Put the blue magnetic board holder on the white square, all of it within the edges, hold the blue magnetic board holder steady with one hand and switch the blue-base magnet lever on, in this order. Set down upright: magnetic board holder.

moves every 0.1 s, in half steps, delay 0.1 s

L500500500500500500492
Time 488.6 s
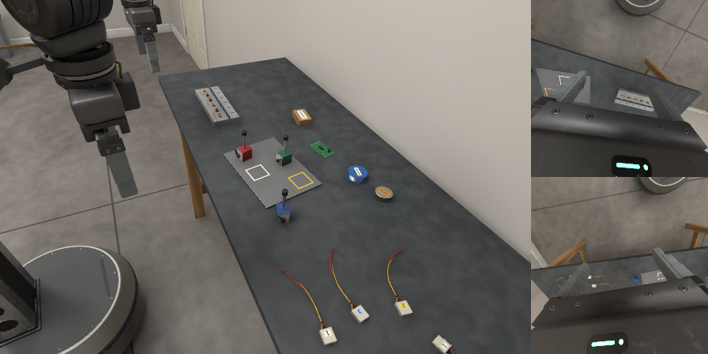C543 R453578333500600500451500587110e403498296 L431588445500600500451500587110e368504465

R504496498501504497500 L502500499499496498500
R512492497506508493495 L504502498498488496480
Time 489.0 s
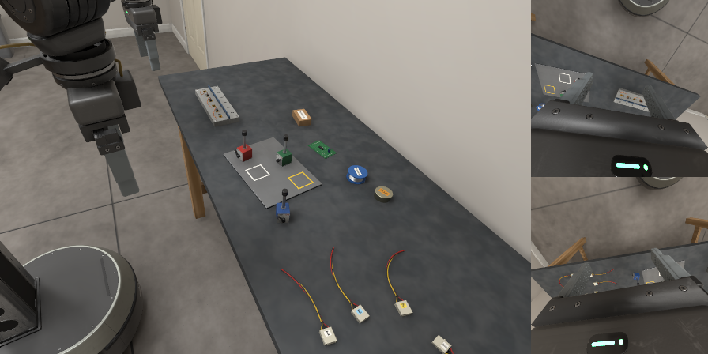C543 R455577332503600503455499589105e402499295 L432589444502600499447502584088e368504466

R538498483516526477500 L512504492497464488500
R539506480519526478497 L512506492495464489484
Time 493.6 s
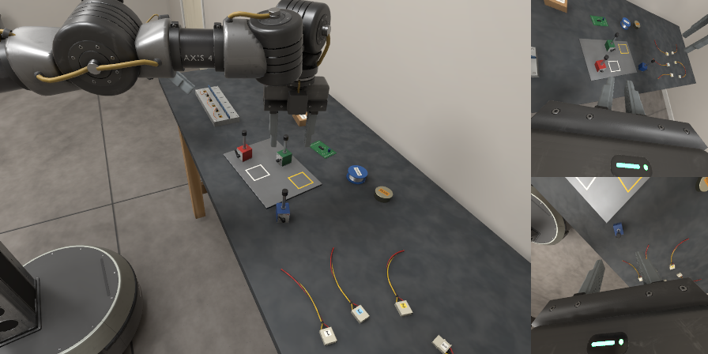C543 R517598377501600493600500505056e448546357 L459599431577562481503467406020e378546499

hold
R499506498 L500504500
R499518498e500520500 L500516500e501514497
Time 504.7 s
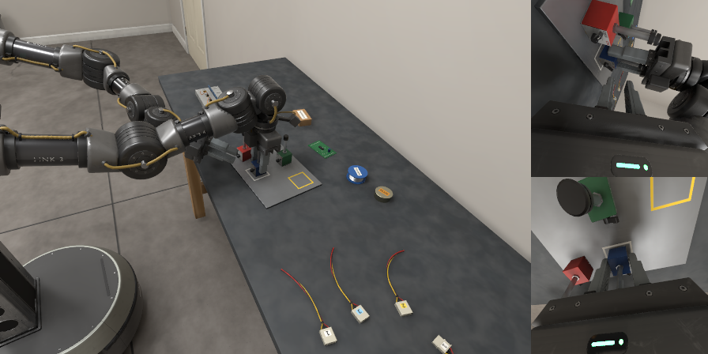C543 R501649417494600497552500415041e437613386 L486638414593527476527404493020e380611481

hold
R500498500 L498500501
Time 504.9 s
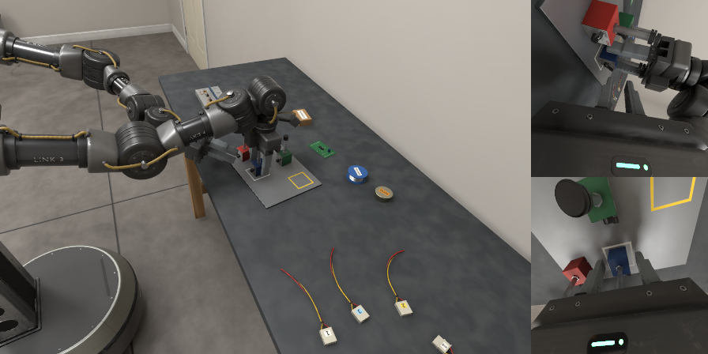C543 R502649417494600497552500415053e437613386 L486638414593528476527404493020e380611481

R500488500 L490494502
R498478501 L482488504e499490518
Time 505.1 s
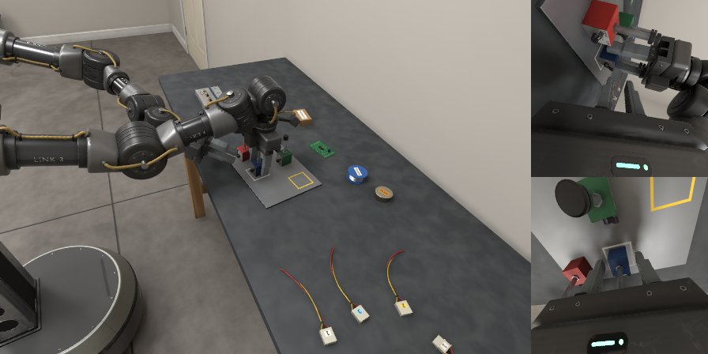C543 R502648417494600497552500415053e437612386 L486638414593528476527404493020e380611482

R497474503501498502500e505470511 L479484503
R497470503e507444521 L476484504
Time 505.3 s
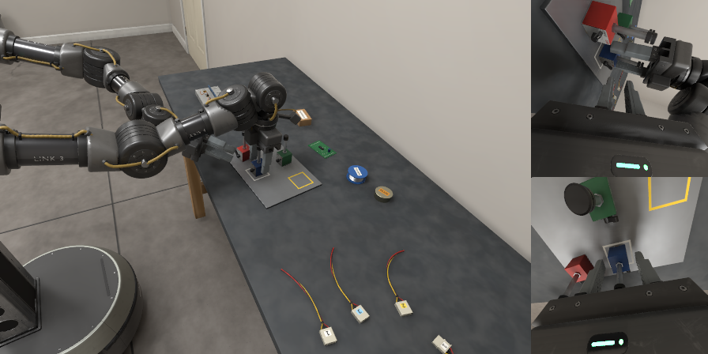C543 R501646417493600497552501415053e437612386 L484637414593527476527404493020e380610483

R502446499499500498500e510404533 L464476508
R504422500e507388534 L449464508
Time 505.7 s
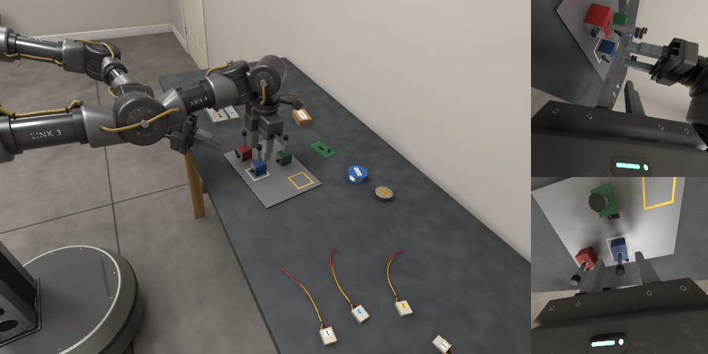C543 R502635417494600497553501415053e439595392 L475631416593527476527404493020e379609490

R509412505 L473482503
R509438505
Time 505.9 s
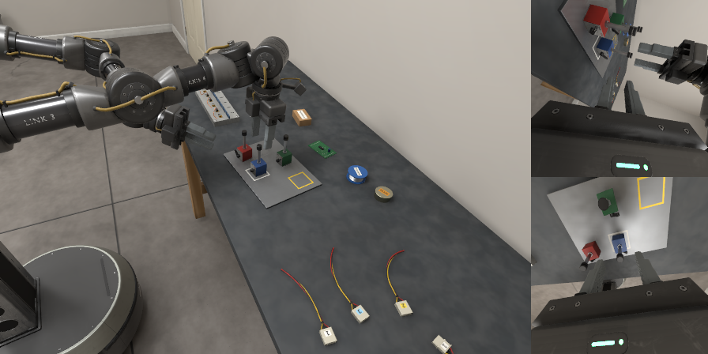C543 R503622418494600496553500415053e438579394 L471628417593527476527404493020e377608495

R505466502
hold
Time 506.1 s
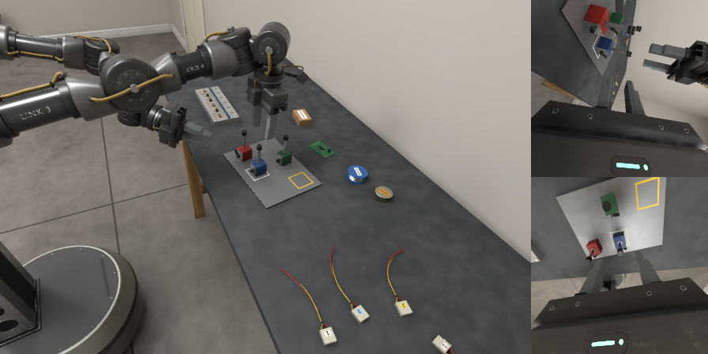C543 R503619418493600496553500415053e438577394 L470628417593527476527404493020e377608495

hold
hold
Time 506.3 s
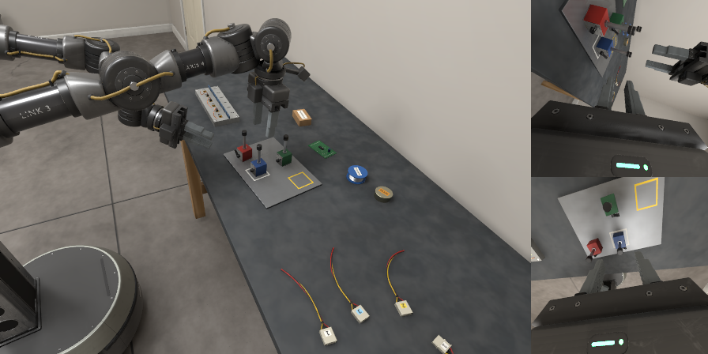C543 R504618418494600496553500415053e438575394 L471628417593527476527404493020e377608495

R500498500
hold
hold
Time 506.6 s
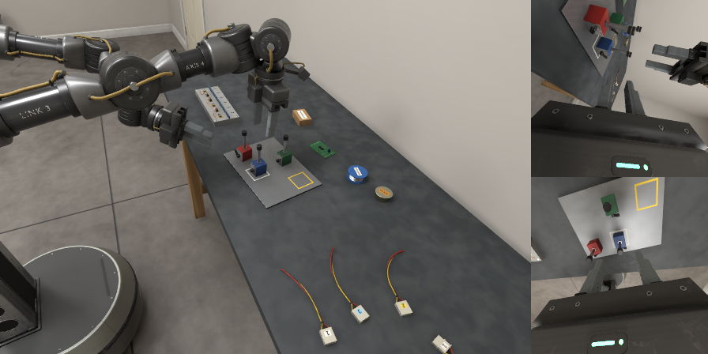C543 R504618418494600496553500415053e438575394 L471628417593527476527404493020e377608495

hold
hold
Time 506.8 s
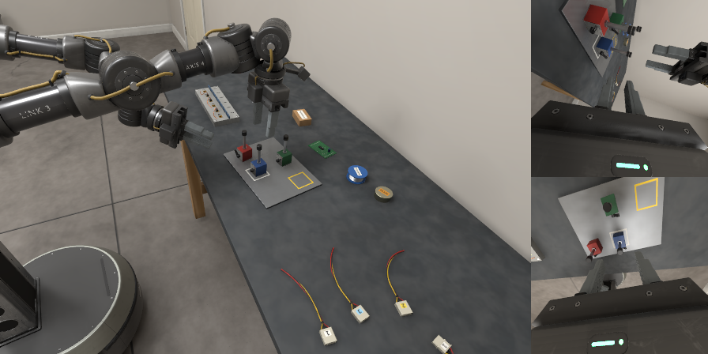C543 R504618418494600496553500415053e438575394 L471628417593527476527404493020e377608495

hold
hold
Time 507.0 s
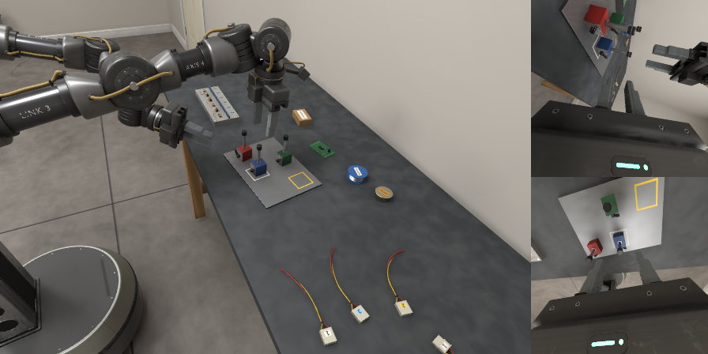C543 R504618418494600496553500415053e438575394 L471628417593527476527404493020e377608495

hold
hold
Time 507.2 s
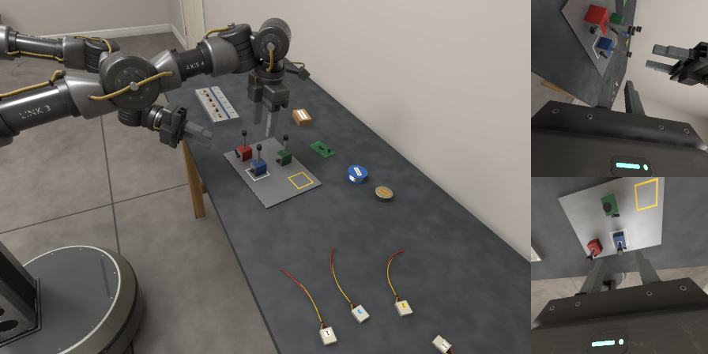C543 R504618418494600496553500415053e438575394 L471628417593527476527404493020e377608495

done
